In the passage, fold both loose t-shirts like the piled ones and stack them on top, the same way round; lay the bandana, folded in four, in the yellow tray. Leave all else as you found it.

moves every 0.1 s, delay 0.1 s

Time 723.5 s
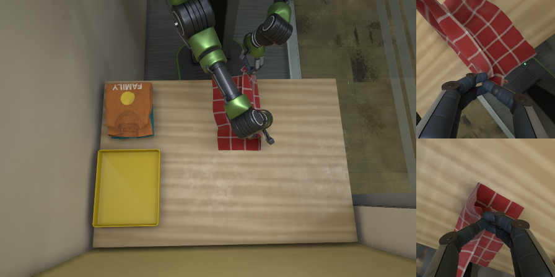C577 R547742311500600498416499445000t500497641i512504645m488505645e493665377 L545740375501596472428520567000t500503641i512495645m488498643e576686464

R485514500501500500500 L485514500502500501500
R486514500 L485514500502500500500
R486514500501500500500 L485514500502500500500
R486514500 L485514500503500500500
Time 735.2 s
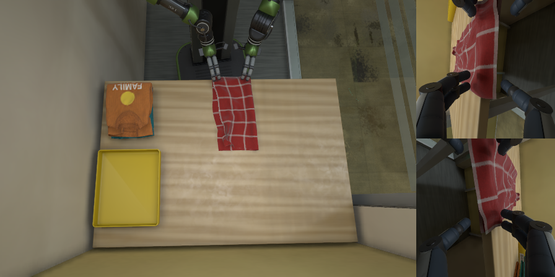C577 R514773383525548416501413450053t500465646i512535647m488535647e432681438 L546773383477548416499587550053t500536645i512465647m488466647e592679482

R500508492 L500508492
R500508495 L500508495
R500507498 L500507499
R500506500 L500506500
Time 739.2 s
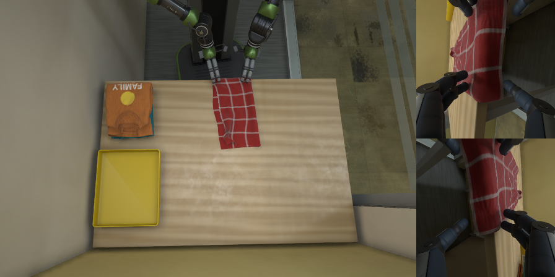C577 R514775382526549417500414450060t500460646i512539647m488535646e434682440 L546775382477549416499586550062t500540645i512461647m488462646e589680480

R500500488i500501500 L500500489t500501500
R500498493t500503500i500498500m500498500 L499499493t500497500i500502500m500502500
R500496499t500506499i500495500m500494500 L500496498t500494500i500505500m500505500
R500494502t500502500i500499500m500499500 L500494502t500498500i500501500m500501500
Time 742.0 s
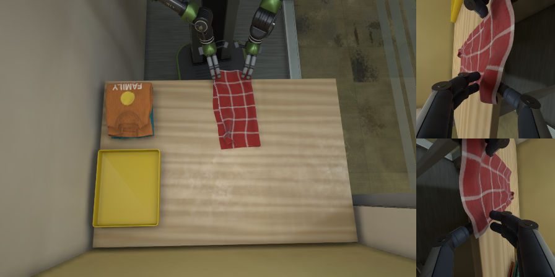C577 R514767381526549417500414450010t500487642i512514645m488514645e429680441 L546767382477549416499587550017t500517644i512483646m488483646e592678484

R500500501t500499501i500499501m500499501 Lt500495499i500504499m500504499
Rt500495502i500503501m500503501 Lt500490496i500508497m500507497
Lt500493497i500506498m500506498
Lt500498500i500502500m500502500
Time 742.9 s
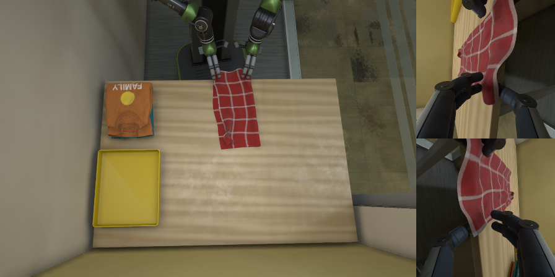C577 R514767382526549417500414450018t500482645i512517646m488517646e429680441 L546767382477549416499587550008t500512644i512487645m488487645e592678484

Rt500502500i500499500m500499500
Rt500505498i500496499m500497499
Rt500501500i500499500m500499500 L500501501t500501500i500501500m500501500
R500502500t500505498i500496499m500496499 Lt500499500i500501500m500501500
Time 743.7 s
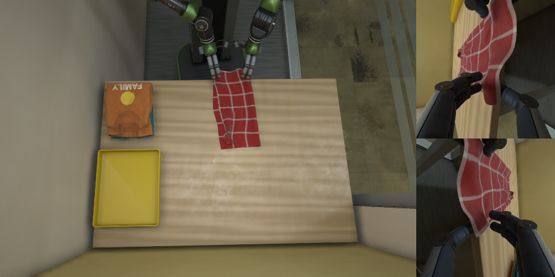C577 R514767382525548416500413450008t500488644i512513646m488513646e429680440 L546767382477548416499587550008t500513644i512487646m488487646e592678484

R500502501499500501500t500507497i500494498m500494498 Lt500501502i500501501m500501501
Rt500500501i500499500m500499500 L500502501t500500501
R501502501t500504499i500497499m500497499 L500502501499500500500t500494498i500505498m500505498
Rt500510496i500492497m500492497 Lt500484493i500513495m500513495
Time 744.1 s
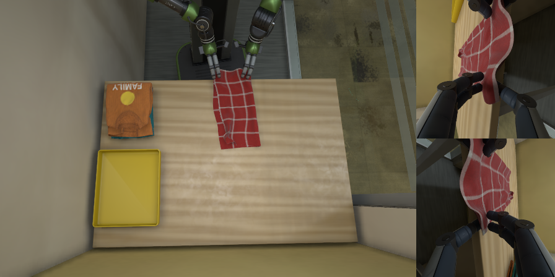C577 R514767382525548416501413451003t500490644i512510645m488511645e430680440 L546767383477548415499587549007t500513645i512489646m488488646e592677484

Rt500519489i500485493m500485493 L500501501t500479489i500517492m500517492
Rt500516491i500487494m500487494 Li500513494m500513494
Rm500488495 Lt500485492
hold
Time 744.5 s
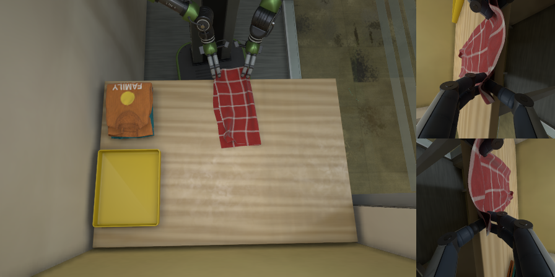C577 R514767382525547416501413451000t500495641i512508644m488507644e430680439 L546767383477547415499587549000t500506642i512494644m488494644e593677484

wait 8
R500498498 L500498498
R500494495 L500494495
R500488490 L500488491
R499484486 L500484487501500500500
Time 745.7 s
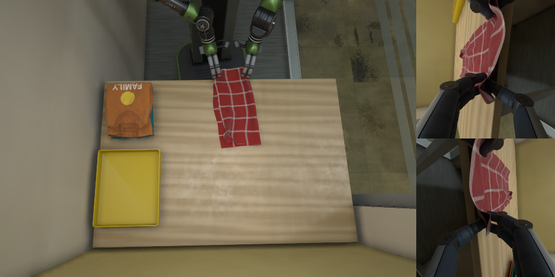C577 R514766381525548416501413451000t500495641i512508644m488507644e430680440 L546765382477547415499587548000t500506642i512494644m488494644e592677485

R499479483 L499480484
R499476481500499500500 L499477482501500500500
R499474480 L499475481
R499474480 L499474480501500501500
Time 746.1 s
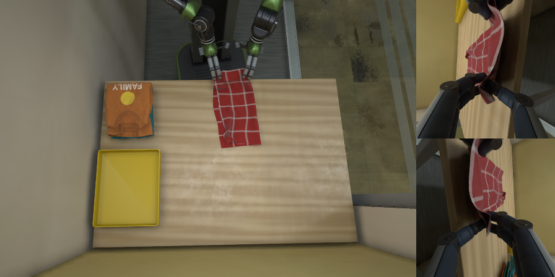C577 R514758375525548416501413451000t500495641i512508644m488507644e430679446 L545758376477548415499587550000t500505642i512494644m488494644e589678485

R499474479500500501500 L499475480
R499474479 L499475480500499501500
R499474479 L499475481
R498474479499499501500 L498474481
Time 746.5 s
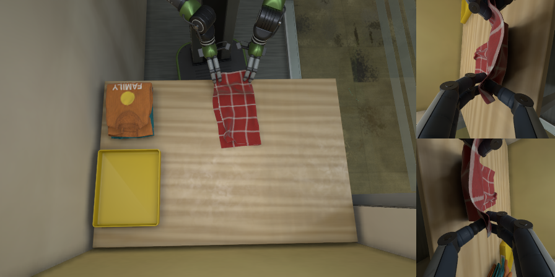C577 R513748368525548416502413450000t500495641i512508644m488507644e432679451 L545748369477549416498586550000t500505642i512494644m488494644e586679484

R497474479 L497474482499499501500
R497474479499499501500 L497474482
R497474479499499500500 L497475482499498501500
R497475479499499501500 L497474481
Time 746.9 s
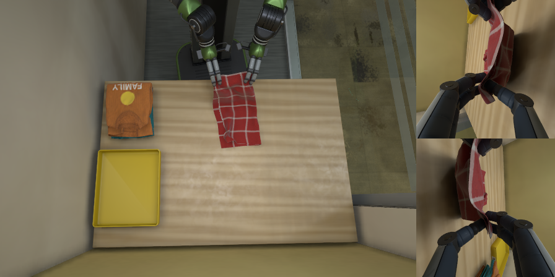C577 R513737359526548416503413451000t500495641i512508644m488507644e437680456 L544737361477547415497587549000t500505642i512494644m488494644e584680481

R496475479499499501500 L496474482499498501500
R496474479498499501500 L496474482
R496474479 L495474482499498501500
R496474479499499501500 L495475483
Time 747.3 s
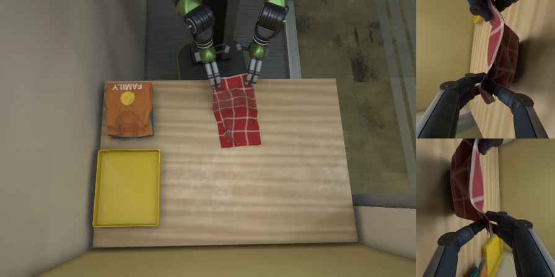C577 R511728351527547416505412453000t500495641i512508644m488507644e442681456 L543728355479547414495587549000t500505642i512494644m488494644e582682476

R496474479499498501500 L495474483498499500500
R496474479 L496475483498499500500
R496475480498498500500 L495474483498498500500
R495474480 L495474483499498501500
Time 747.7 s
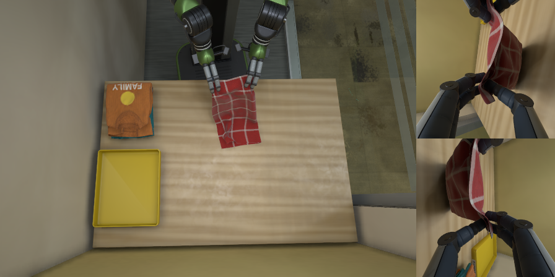C577 R510719345529547416507412453000t500495641i512508644m488507644e447682455 L541719349480545413494588547000t500505642i512494644m488494644e581684472

R494475481498499501500 L494474483499498501500
R494474480499499501500 L494474484
R495474480499498501500 L494474484498499500500
R494474480498498500500 L493474484498499500500
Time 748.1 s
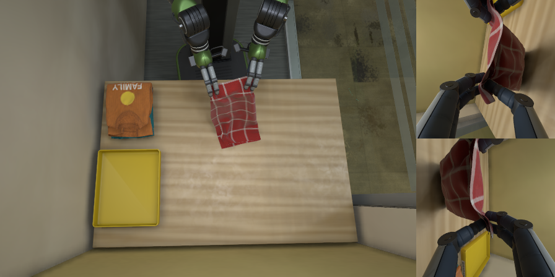C577 R508709338530545416508411455000t500495641i512508644m488507644e452684452 L539710343481544412492588546000t500505642i512494644m488494644e579685465

R493474481 L493475484498498500500
R493474481498499500500 L492474484498498501500
R493474481498499501500 L492474485498498501500
R492474481498498501500 L491474485498498500500
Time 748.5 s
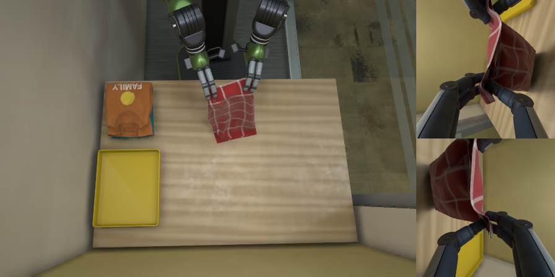C577 R506700330532543416509410457000t500495641i512508644m488507644e457685446 L537700337483542411491590544000t500506642i512494644m488494644e576686458

R492474481498498500500 L491474485498498500500
R491474481498498500500 L490474485497498500500
R491475481497498500500 L490474485497498500500
R491474481497498500500 L490474485497498500500
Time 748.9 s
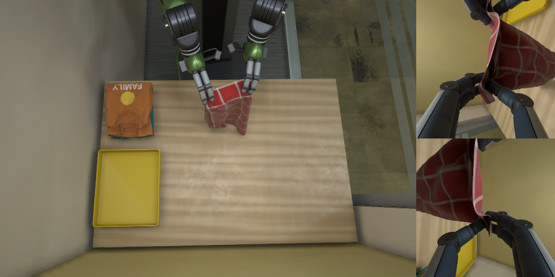C577 R503690323534542415510409460000t500495641i512508644m488507644e461687439 L534690331485539409490591541000t500506642i512494644m488494644e573687449

R491474482497498500500 L490474485
R491474482497499500500 L490474486498498500500
R491476484497499500500 L490476487498498500500
R492479485498499500500 L491479489497498500500
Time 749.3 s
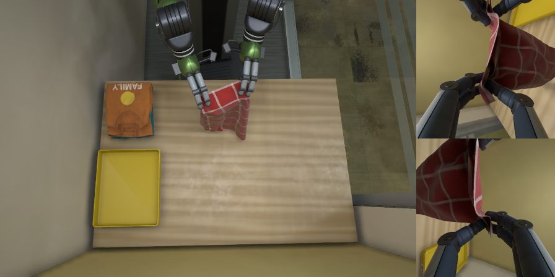C577 R500680316536538415511408463000t500495641i512508644m488507644e464687430 L530680326488537408489592538000t500506642i512494644m488494644e570687440

R493484489498499500500 L493484492
R495488492499499500500 L495489494
L497494497
hold
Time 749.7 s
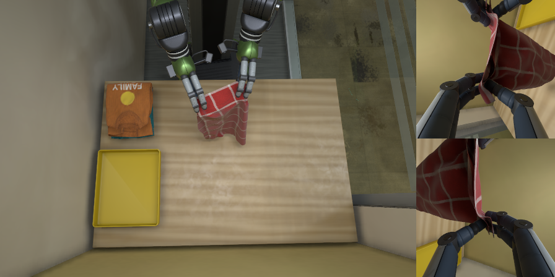C577 R498675312537537415512407465000t500495641i512508644m488507644e465687424 L528675322489535407488593536000t500506642i512494644m488494644e567686434

hold
hold
hold
hold
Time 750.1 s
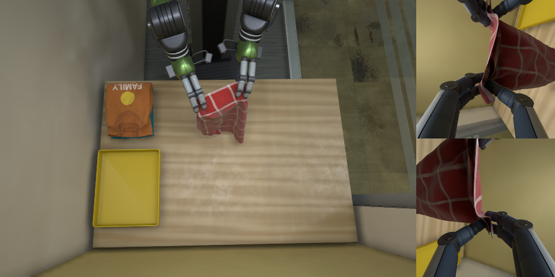C577 R497674312537537415512407465000t500495641i512508644m488507644e465687423 L528674322489535407488593536000t500506642i512494644m488494644e566686434

R501500502 L500500502
hold
hold
hold
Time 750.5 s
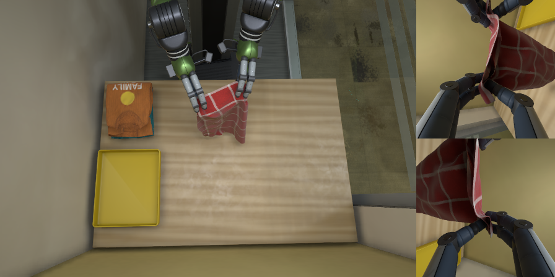C577 R498674312537537415512407465000t500495641i512508644m488507644e465687423 L528674322489535407488593536000t500506642i512494644m488494644e566686434

hold
hold
hold
hold
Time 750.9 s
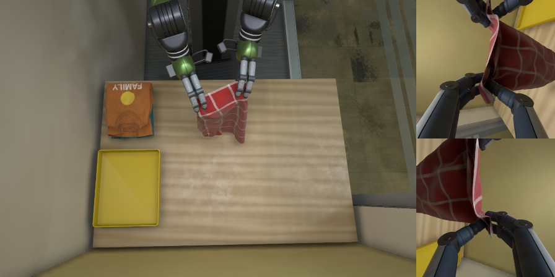C577 R498674312537537415512407465000t500495641i512508644m488507644e465687423 L528674322489535407488593536000t500506642i512494644m488494644e566686434

hold
hold
hold
hold
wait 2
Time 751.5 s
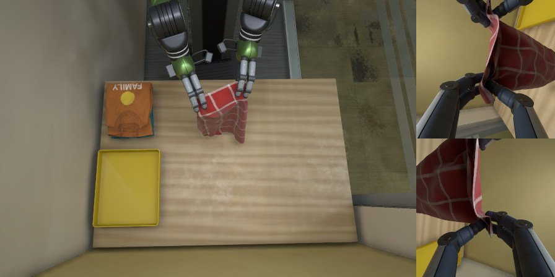C577 R498674312537537415512407465000t500495641i512508644m488507644e465687423 L528674322489535407488593536000t500506642i512494644m488494644e566686434

hold
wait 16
B501495494
B503483480
L498501501 B504468464
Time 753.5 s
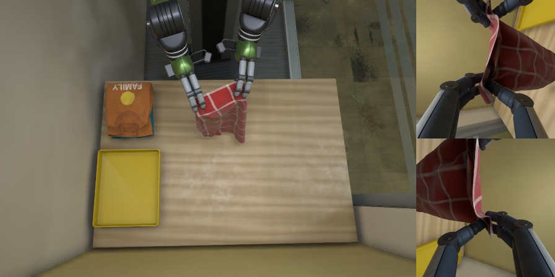C577 R495674312536537414512407465000t500495641i512508644m488507644e465687423 L525674322487535407488593536000t500506642i512494644m488494644e566686433

B505460456
B505463459
B504475471
B503489488
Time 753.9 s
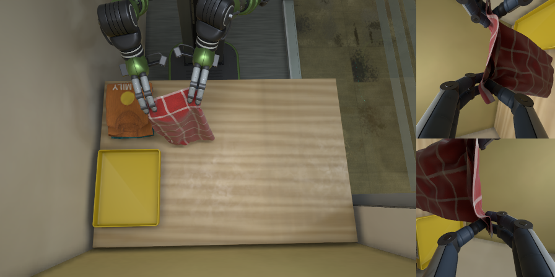C577 R459675311525537411506407463000t500495641i512508644m488506644e446687425 L490674317477535409494593537000t500506642i512494644m488494644e548686424

B510495499
B523492502
B536486501
B542482500
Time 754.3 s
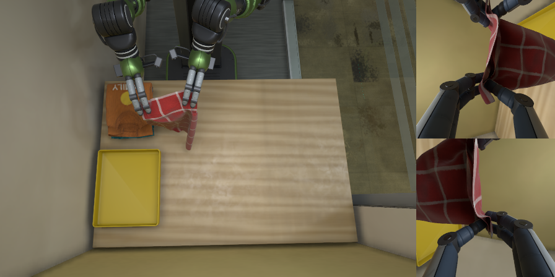C577 R459673307524536410508407464000t500495641i512508644m488506644e441687421 L490673313476534409493593537000t500506642i512494644m488494644e543686418

B540481499
B530485499
B515493500
B506495493
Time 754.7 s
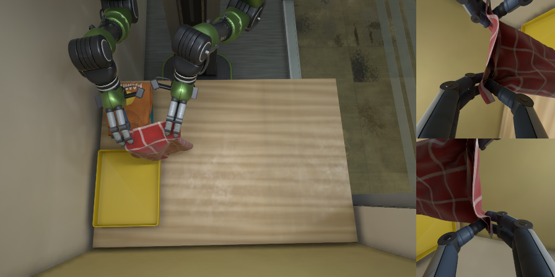C577 R448675287525537411506407463000t500495641i512508644m488506644e434687405 L479675293476536410494592538000t500506642i512494644m488494644e535686401

R506496509499500501500 B509487477
R499500502 B518476460
B525468451
B526468452
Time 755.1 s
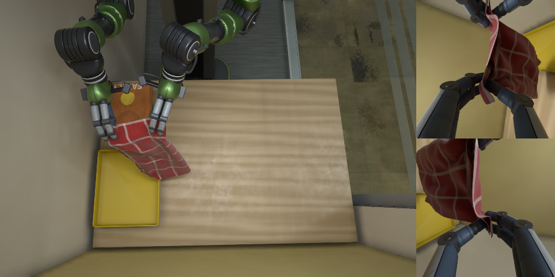C577 R427673289515537408503407463000t500495641i512508644m488506644e422687403 L459673291466534412497593537000t500506642i512494644m488494644e523686388

B521475463
B510488481
hold
hold
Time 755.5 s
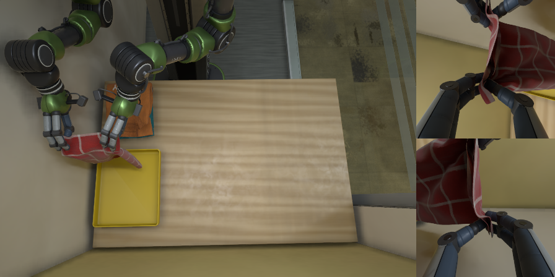C577 R407675285509537408500407463000t500495641i512508644m488506644e413687402 L438675286461535415501592538000t500505642i512494644m488494644e512686380

hold
L496502496500500500500
hold
L497502499
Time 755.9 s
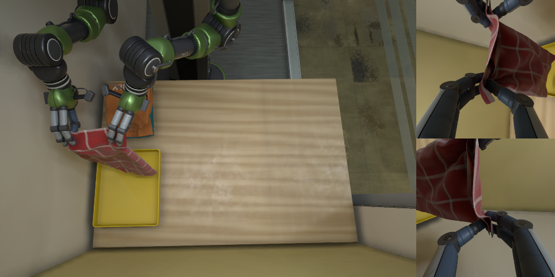C577 R410674287508537407501407463000t500495641i512508644m488506644e414687402 L442674287460534415500593538000t500505642i512494644m488494644e513686381

hold
hold
hold
hold
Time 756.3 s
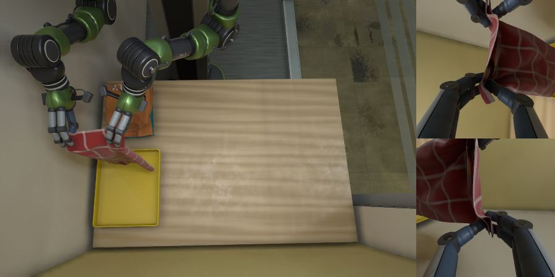C577 R410674287508537407501407463000t500495641i512508644m488506644e413687402 L442674287460534415500593537000t500505642i512494644m488494644e513686381

hold
hold
hold
hold
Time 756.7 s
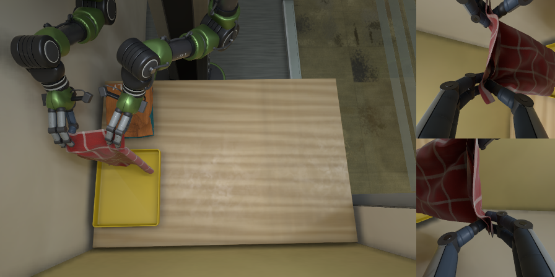C577 R410674286508537407501407463000t500495641i512508644m488506644e414687402 L441674287460535415500593538000t500505642i512494644m488494644e513686381

hold
hold
hold
hold
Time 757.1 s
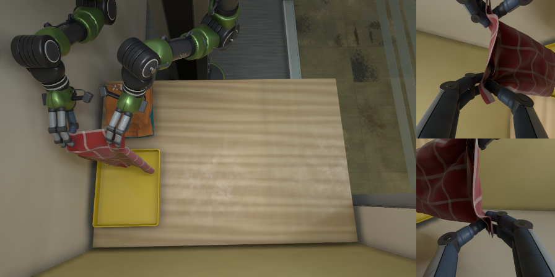C577 R410674286508537407501407463000t500495641i512508644m488506644e414687402 L441674287460534415500593538000t500505642i512494644m488494644e513686381

hold
hold
hold
hold
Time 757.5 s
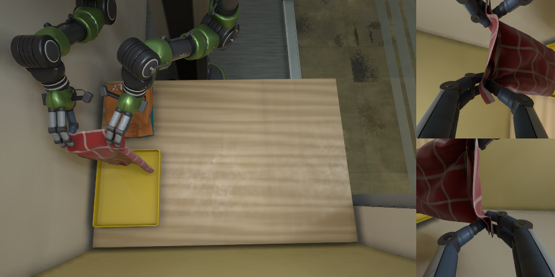C577 R410674287508537407501407463000t500495641i512508644m488506644e414687402 L441674287460534415500593538000t500505642i512494644m488494644e513686381

hold
hold
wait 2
R499502502 L500502502
R498503504501501500500 L499503503501501500500
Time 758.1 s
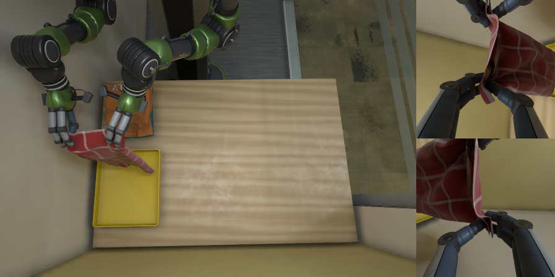C577 R410674287508537407501407463000t500495641i512508644m488506644e414687402 L441674287460534415500593538000t500505642i512494644m488494644e513686381

R497504506501502501500 L497504505501501501500
R496506507502502501500 L496506507501502501500
R496508508502502501500 L496508508502502501500
R496509508503502501500 L497509508502502501500
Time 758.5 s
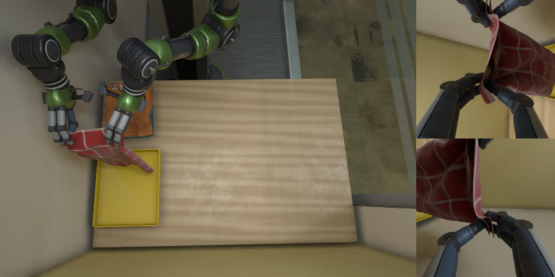C577 R409675288507538408501408462000t500495641i512508644m488506644e414687403 L440675288459535416500592539000t500505642i512494644m488494644e513686381

R497510508 L497510508502501501500
R498511507503501500500 L498511507502501500500
R499512507503500500500 L499512507503501500500
R500513507503500500500 L500512507503501500500
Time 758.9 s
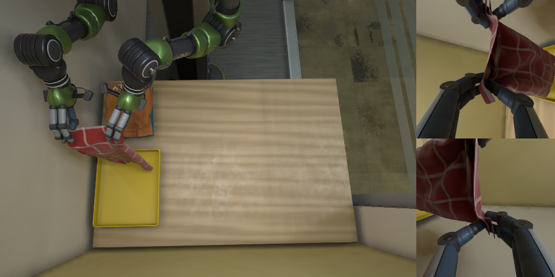C577 R407679290505541409501409459000t500495641i512508644m488506644e414687406 L439679291457537417500591541000t500505642i512494644m488494644e515686383

R500514506503500500500 L500513506503500500500
R500514505503500500500 L500513505503500500500
R500513504 L499513505
R500512504502500500500 L500512504502500500500
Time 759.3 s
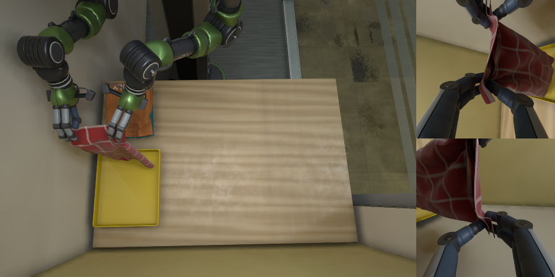C577 R407684293505545411500411455000t500495641i512508644m488506644e414687408 L439684293457540419500589545000t500505642i512494644m488494644e516686385

R500510503 L500510503502500500500
R500507502501500500500 L500508502
R500504501501500500500
R500502501
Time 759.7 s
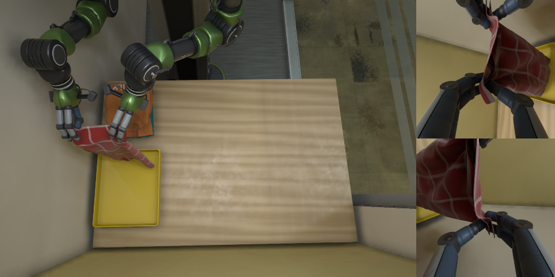C577 R407687293505546412500411453000t500495641i512508644m488506644e414687410 L439687294457542420500588547000t500505642i512494644m488494644e517687385

hold
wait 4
R500503499 L501503500501500500500
R501506498501500500500 L501506498
R501510495502500500500 L502510496502499501500
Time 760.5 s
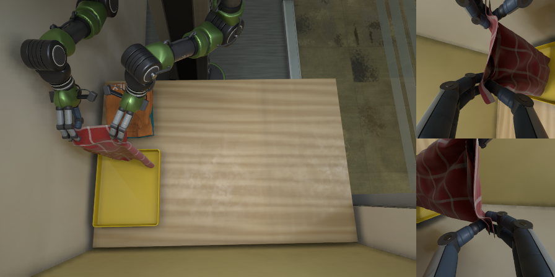C577 R407688293505547412500412453000t500495641i512508644m488506644e414687409 L439688294457542420500588547000t500505642i512494644m488494644e517687385

R501512493503500501500 L502513493503499501500
R501514490503500501500 L502514490504499500500
R501513487504500500500 L501513487504500500500
R500510484504500500500 L501510484504500500500
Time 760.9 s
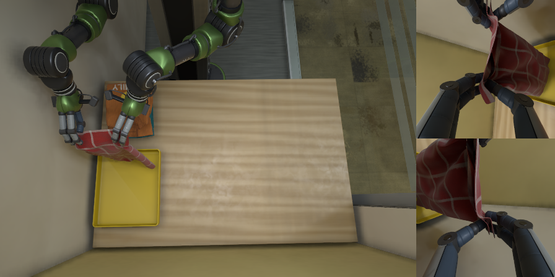C577 R407691291505550413501413450000t500495641i512508644m488506644e414687407 L439691291458545421499587550000t500505642i512494644m488494644e516686384

R500508482504500500500 L500508482504500500500
R500506481503500500500 L501506481503500500500
R501505480503500500500 L501505480503500500500
R501504479503500500500 L501504479503500500500
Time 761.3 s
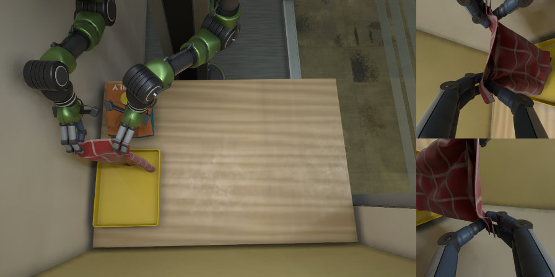C577 R407695284505554416501416446000t500495641i512508644m488506644e413687400 L439695285458549424499584554000t500505642i512494644m488494644e513686380

R501504478503500500500 L501504478503500500500
R501505479503500500500 L500505479503500500500
R501505479504500500500 L500505479503500500500
R500505480 L501505480503500500500
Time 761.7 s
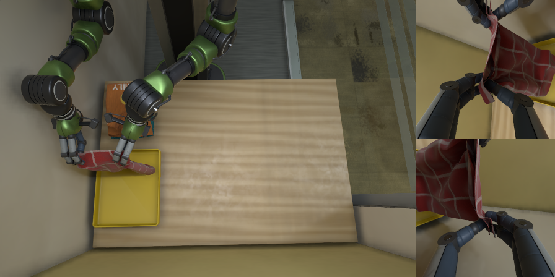C577 R407697275505557418501418443000t500495641i512508644m488506644e413685389 L439697276458552426499582558000t500505642i512494644m488494644e509684372

R500505480503500500500 L501505480503500500500
R500506480503500500500 L501505480503500500500
R501506480503500500500 L501506481503500500500
R501506480503500500500 L501506481503500500500
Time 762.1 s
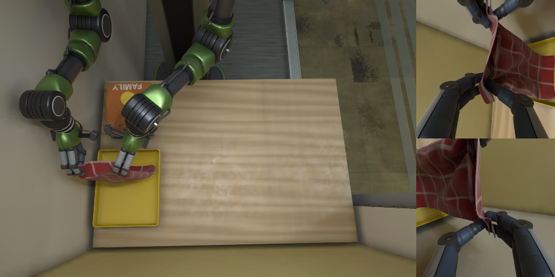C577 R408698268505561421501421439000t500495641i512508644m488506644e412682380 L439698268458555428499579561000t500505642i512494644m488494644e507682366

R500506481503500501500 L501506481503500500500
R500506481503500501500 L501506481503500500500
R500507482504500500500 L501507481504500500500
R501508481504500500500 L501509481504500500500
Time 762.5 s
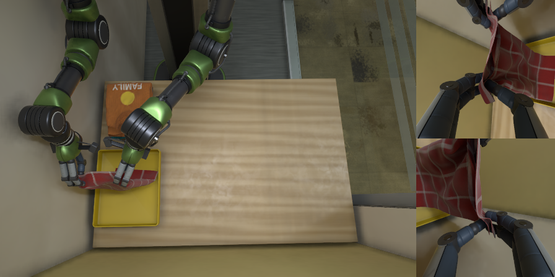C577 R408700261505564423501423436000t500495641i512508644m488506644e412680374 L440700262458557430499577564000t500505642i512494644m488494644e505680361

R501509482504500500500 L500509481504500500500
R501510482503500500500 L501510482503500500500
R501510483503500500500 L501510483503500501500
R501509484503500500500 L501510485503500501500m500513494
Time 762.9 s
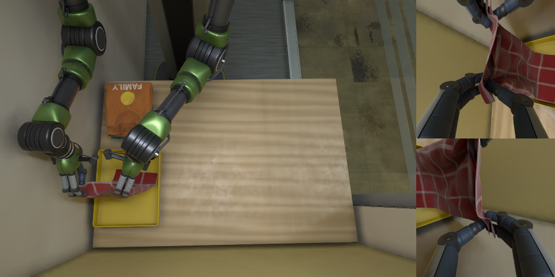C577 R408704254505567426501426433000t500495641i512508644m488506644e411677367 L440704255458561433499574567000t500505642i512494644m488494644e503677355

R500509486503500500500 L501509486503500500500
R500508490503500500500 L501507489503500500500
R500506493 L500506493
L500503497
